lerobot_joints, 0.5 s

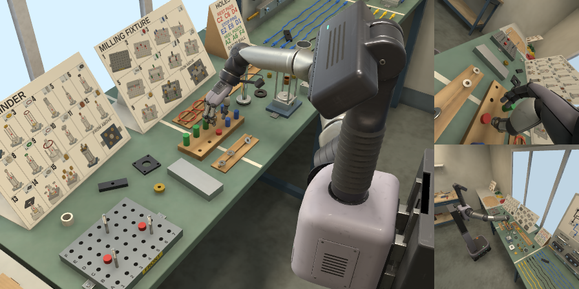R joints 124 74 36 61 -33 -73 -91, 459 -459 921, 1 1 -100, 51 86 1, 29, tips 13 18 104, 20 60 105, 5 60 105, -8 34 55. Torso joints 753. Base. Camera 54 645 1819, 26 -72 -65, -94 -34 -1
{"j1.pos": 124.1, "j2.pos": 74.2, "j3.pos": 35.6, "j4.pos": 60.6, "j5.pos": -32.6, "j6.pos": -72.6, "j7.pos": -90.6, "grip.pos": 36, "thumb_x.pos": 12.8, "thumb_y.pos": 18.3, "thumb_z.pos": 104.4, "index_x.pos": 20.1, "index_y.pos": 59.8, "index_z.pos": 105.2, "middle_x.pos": 4.8, "middle_y.pos": 59.9, "middle_z.pos": 104.7, "ring_x.pos": -8.4, "ring_y.pos": 34.0, "ring_z.pos": 55.2, "t1.pos": 753.2, "forward.pos": 0.0, "left.pos": 0.0, "turn_left.pos": 0.0}

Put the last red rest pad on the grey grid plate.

{"j1.pos": 122.1, "j2.pos": 73.3, "j3.pos": 35.6, "j4.pos": 58.5, "j5.pos": -31.1, "j6.pos": -72.7, "j7.pos": -92.4, "grip.pos": 36, "thumb_x.pos": 12.9, "thumb_y.pos": 18.3, "thumb_z.pos": 104.4, "index_x.pos": 20.0, "index_y.pos": 60.0, "index_z.pos": 105.2, "middle_x.pos": 4.8, "middle_y.pos": 59.6, "middle_z.pos": 105.1, "ring_x.pos": -8.4, "ring_y.pos": 34.0, "ring_z.pos": 55.3, "t1.pos": 753.2, "forward.pos": 0.0, "left.pos": 0.0, "turn_left.pos": 0.0}
